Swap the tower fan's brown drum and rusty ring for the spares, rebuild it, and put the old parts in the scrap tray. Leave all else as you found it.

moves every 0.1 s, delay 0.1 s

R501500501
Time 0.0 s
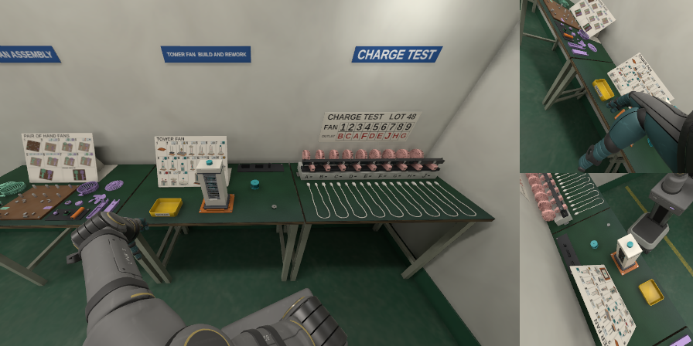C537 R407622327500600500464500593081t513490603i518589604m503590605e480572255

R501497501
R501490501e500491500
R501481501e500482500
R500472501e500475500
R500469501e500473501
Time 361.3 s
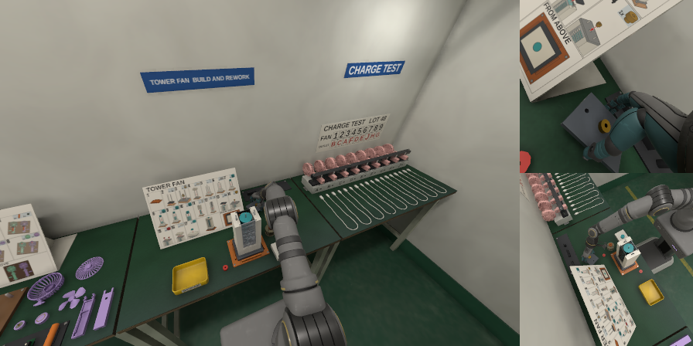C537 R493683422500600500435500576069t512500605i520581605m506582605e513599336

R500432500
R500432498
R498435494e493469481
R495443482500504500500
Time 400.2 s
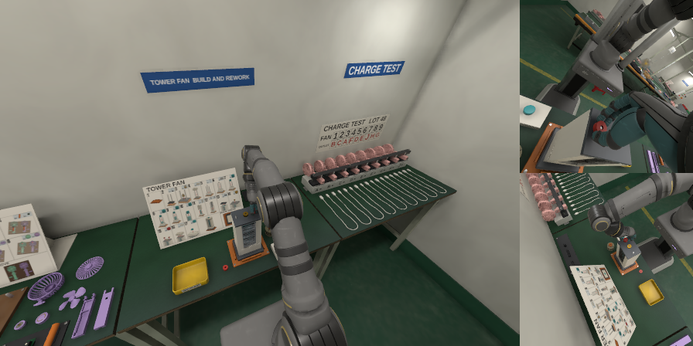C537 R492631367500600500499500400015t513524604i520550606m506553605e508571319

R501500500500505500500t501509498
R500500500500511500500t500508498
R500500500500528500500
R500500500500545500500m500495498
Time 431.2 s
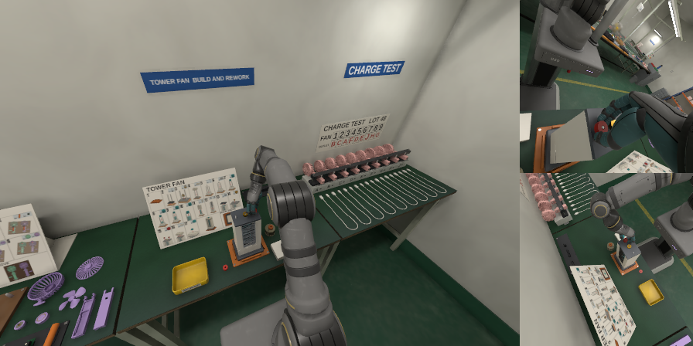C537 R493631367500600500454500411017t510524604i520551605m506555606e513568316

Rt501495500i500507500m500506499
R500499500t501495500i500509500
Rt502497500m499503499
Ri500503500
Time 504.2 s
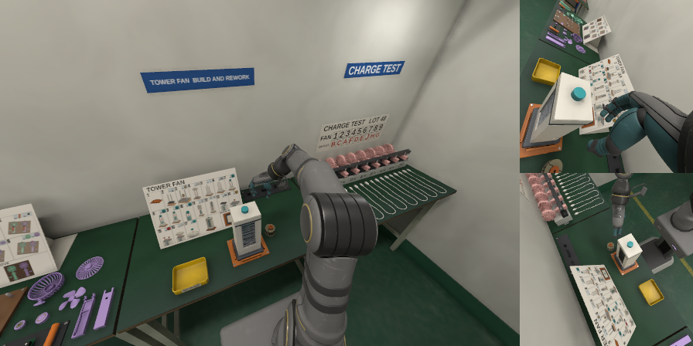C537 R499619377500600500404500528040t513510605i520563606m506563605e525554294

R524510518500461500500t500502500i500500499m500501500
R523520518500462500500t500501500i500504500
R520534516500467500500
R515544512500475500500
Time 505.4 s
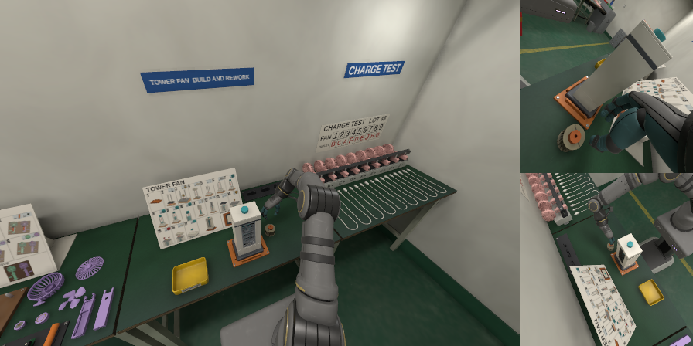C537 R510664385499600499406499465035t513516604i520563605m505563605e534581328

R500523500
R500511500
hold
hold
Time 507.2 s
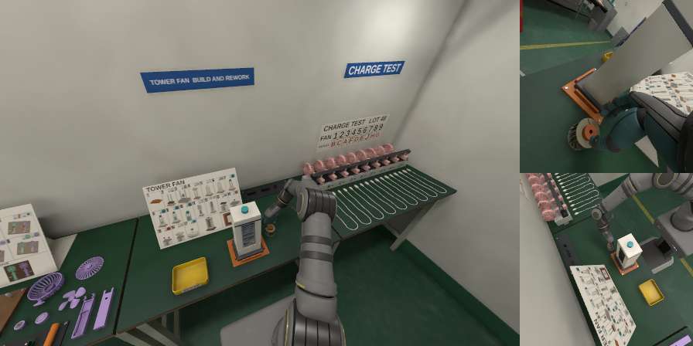C537 R510677384500600500406500465035t513516604i520563605m505563605e534588332

R500515500
R500510500
R500505500
hold
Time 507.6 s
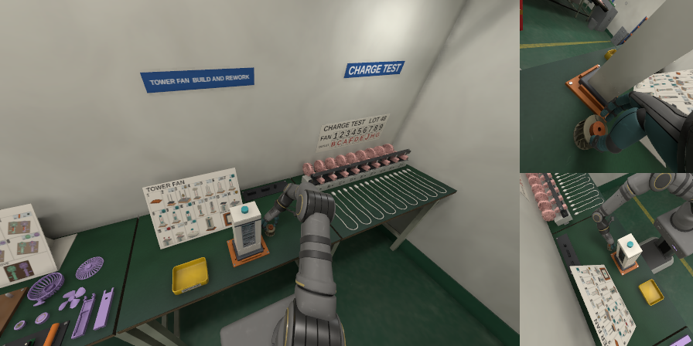C537 R510682384500600500406500465035t513516604i520563605m505563605e535590333

hold
hold
Rt500505500i500496500m500495500
hold
Rt500505500i500496500m500495500
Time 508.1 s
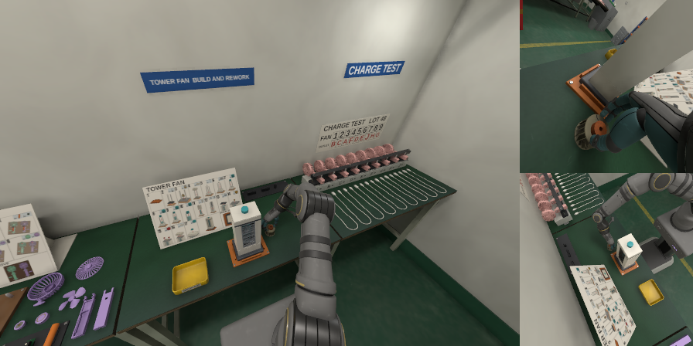C537 R510682384500600500406500465028t513519604i520560605m505560605e535590333

Rt500504500i500496500m500495500
Rt500504500i500496500m500495500
Rt500504500i500496500m500495500
Rt500501500i500496500m499500500
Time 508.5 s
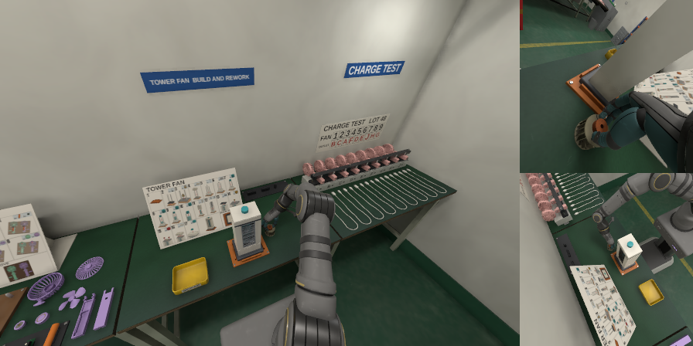C537 R510682384500600500406500465020t513523605i520556605m506555605e535590333

Rt500499500i500496500m500501500
Rt500501500i500499500m500499500
Rt500506499m500497499
Rt500508498i500499499m500496499
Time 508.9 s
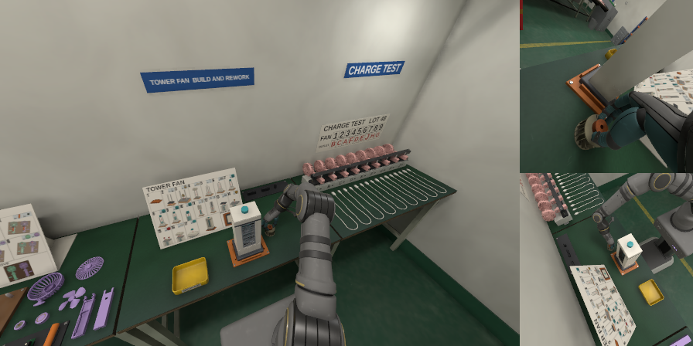C537 R510682384500600500406500465020t513523605i520554605m505555605e535590333

Rt500506498m500497499
R500495500
R500487500t500505499m500496499
R500474500
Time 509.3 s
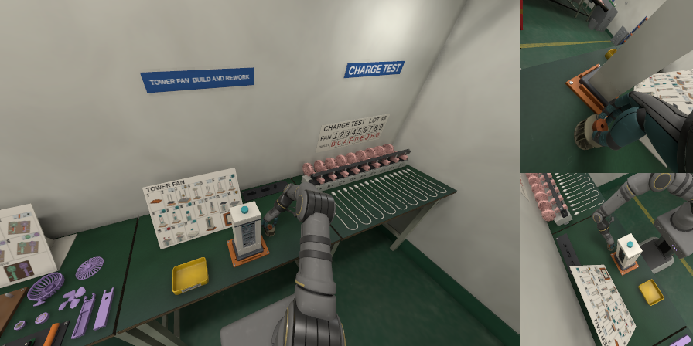C537 R510682384500600500406500465018t513524604i520555605m505555605e535590333

R500461500i499498500
R500450500t500506499
R500443500
R500439500
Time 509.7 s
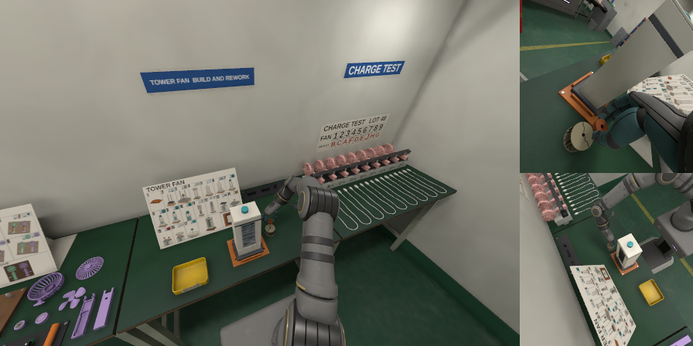C537 R510668384500600500406500465018t513524604i519555605m505555606e534583329

R500438500t500507498i500497499m500496498
R500438500
R500438500m500495498
R500438500
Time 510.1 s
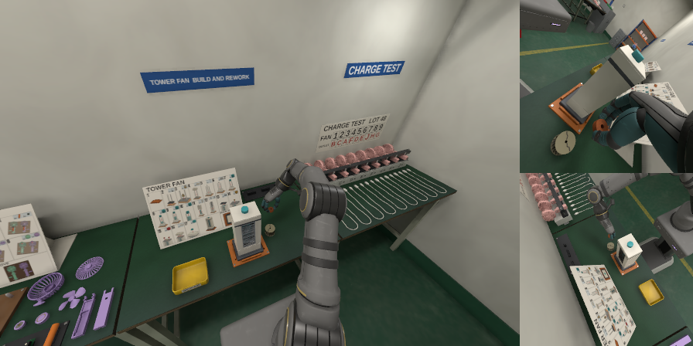C537 R510644384500600500406500465018t513524604i520554605m506555605e533573322

R500438500
R500438500
R500439500
R500446500
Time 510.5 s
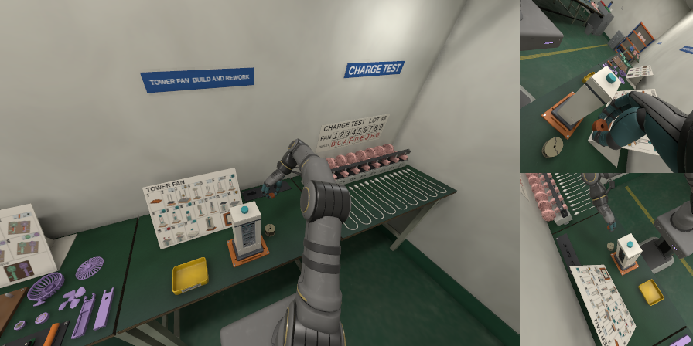C537 R510625384500600500406500465018t513524604i520554605m506555605e532570319

R500457500
R500471501
hold
R500495500
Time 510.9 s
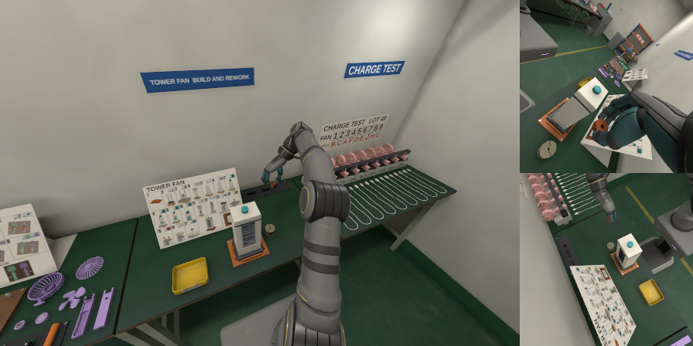C537 R510610384500600500406500465018t513524604i520554605m506555605e532569318

R500499500
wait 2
R498501500
R488502499500499500500
R470505497500498500500
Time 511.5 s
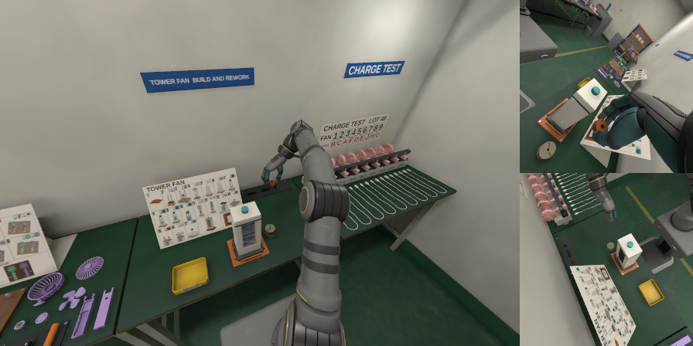C537 R510610384500600500406500465018t513524604i520554605m506555605e531569318

R446509494500496500500e477495497
R424513487500495500500e468493494
R407517476500494500500e462491489
R397520464501493500500e460489483
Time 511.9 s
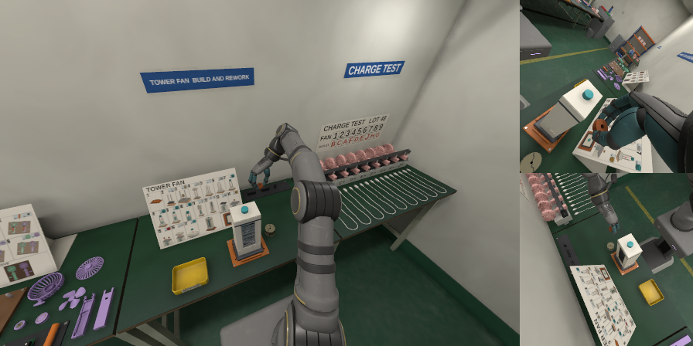C537 R490614381500600500408500461017t513524604i520553605m506555605e522567317

R394521451501493500500e460488478
R397521440500494500500e462488474
R407521433500495501500e467488471
R421520431500496501500e473489471
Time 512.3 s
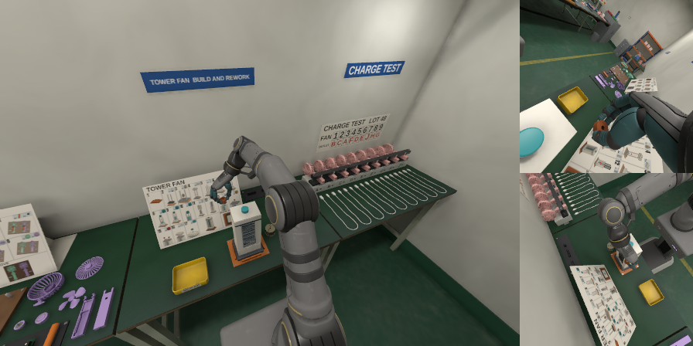C537 R454621364501600500412501453017t513524604i520553605m506555605e508563309

R438518435500497501500e479491472
R454514445500498501500e485493476
R470510459
R483505475500499500500
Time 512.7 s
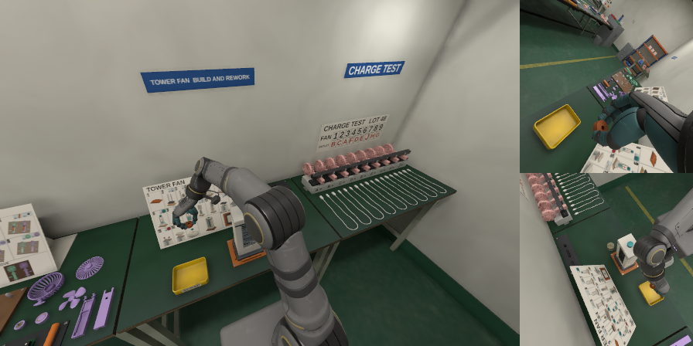C537 R433627343500600500413500450017t513524604i520553605m506555605e503560300

hold
Rt501505499i500501500m500496499
hold
hold
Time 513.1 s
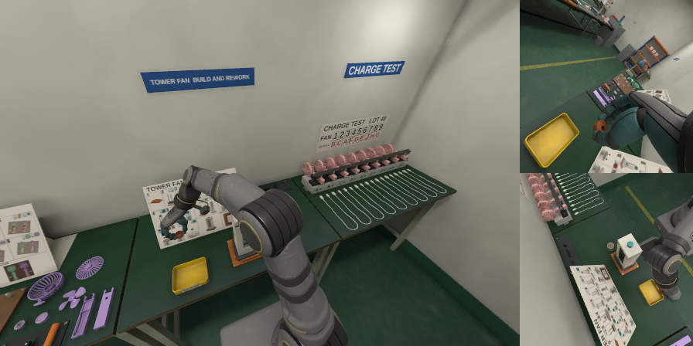C537 R430628338501600500414501450018t514524604i520554605m506555605e502560299

Rt500504499i500499500
hold
hold
R502500501
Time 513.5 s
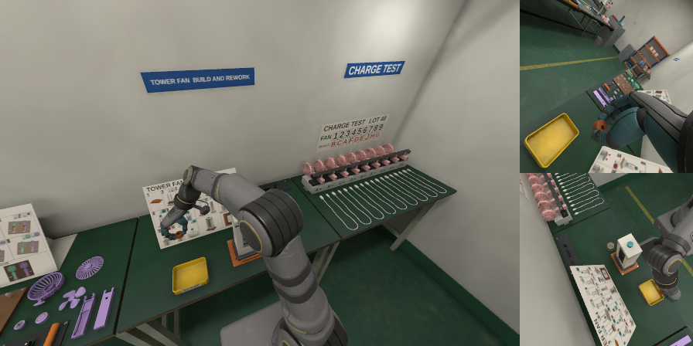C537 R430628338500600500414500450018t514524604i520554605m506555606e502560299

hold
hold
R501499501
hold
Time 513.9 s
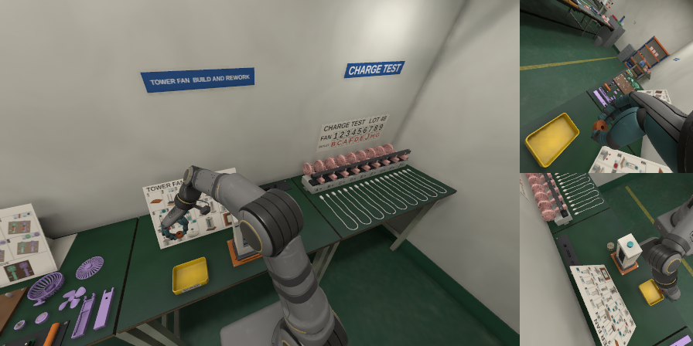C537 R430628338500600500414500450018t514524604i520554605m506555606e502560299

R500500501
R500509501t499505499
R500522500
R501538500
R501550500500500501500
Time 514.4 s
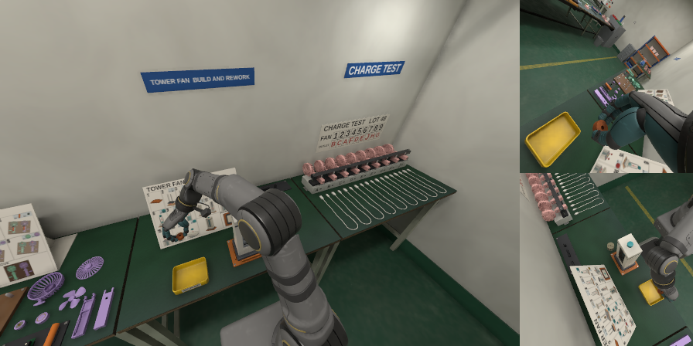C537 R430633339500600500414500449018t514524604i520553605m506555606e502561300

R501558501
R501562501
R500562500t499506499m499495498
R500562500t499507499i500499500
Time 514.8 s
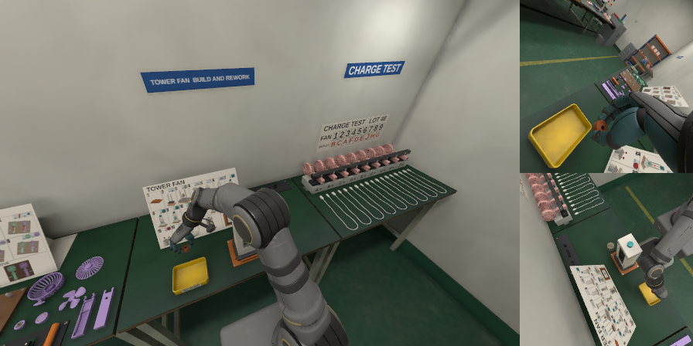C537 R430653339500600500414500449018t514524604i520553605m506555606e498565306

R501560500e484525520
R501557500t500508498i500498500m500494498
R501550500
R501541500
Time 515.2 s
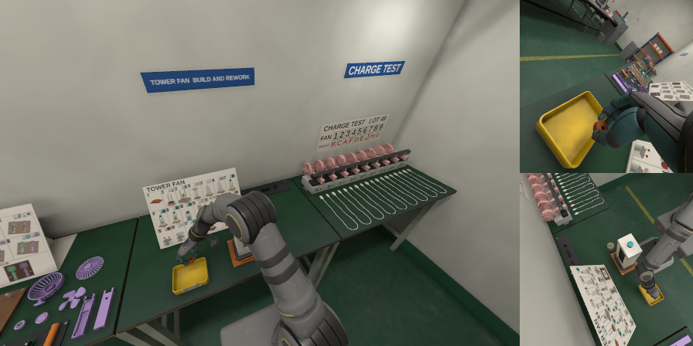C537 R430674338500600500414500449017t513525605i520553605m505555605e493574313

R500534500
R500529500t499506499
R501523500t499505499i500499500
R501517501m500495498
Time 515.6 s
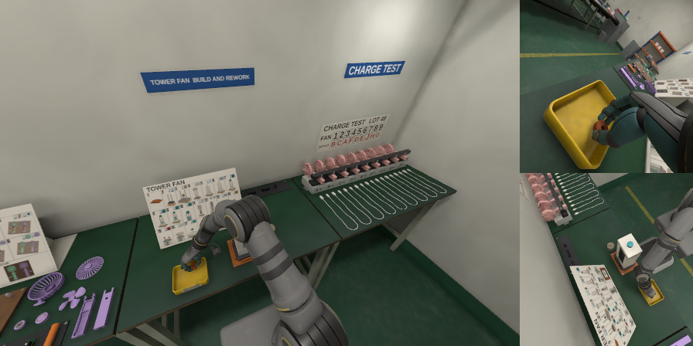C537 R430687338500600500414500450017t513524605i520553605m505555605e490583319

R501510500
hold
hold
hold
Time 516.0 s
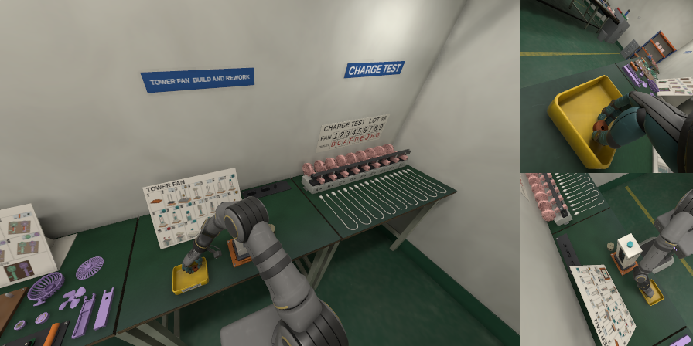C537 R430690338500600500414500450017t513524605i520553605m505555605e490585320

Rt500504499m500497499
Rt500501500m500499500
Rt500499500i500501500m500501500
Rt500498500i500502500m500502500
Rt500498500i500503500m500502500
Rt500497500i500503500m500503500
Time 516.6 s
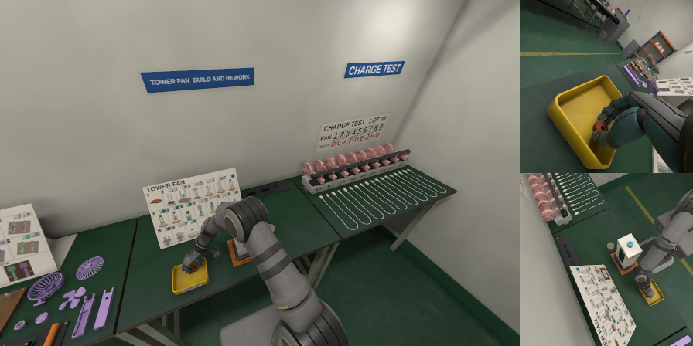C537 R430690338500600500414500450020t513522605i520553605m505556606e490585320

Rt500495500i500507500m500505500
Rm500504500
hold
Rt500499500
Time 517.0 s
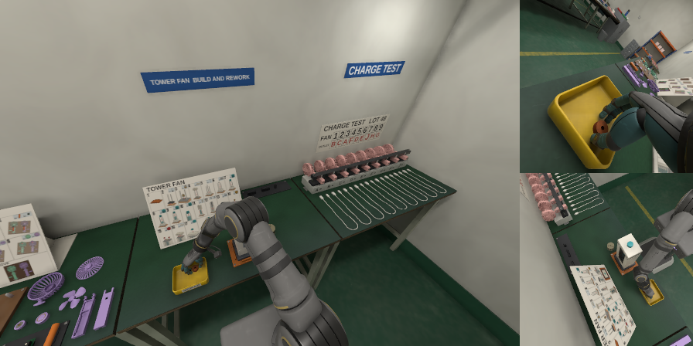C537 R430690338500600500414500450030t513518605i520560605m505561606e490585320

hold
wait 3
R500486501t500497500i500503500m500503500
R501472501t500491500i500509500m500509500
R501463500t500486500i500514500m500514500
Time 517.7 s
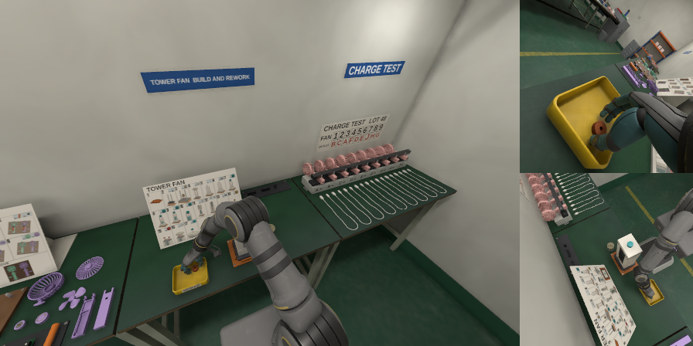C537 R430686339500600500414500450038t513514605i520565605m506565606e491582318

R502462500i500512500
R506463503
R512462507
R520456512500501500500m500501500
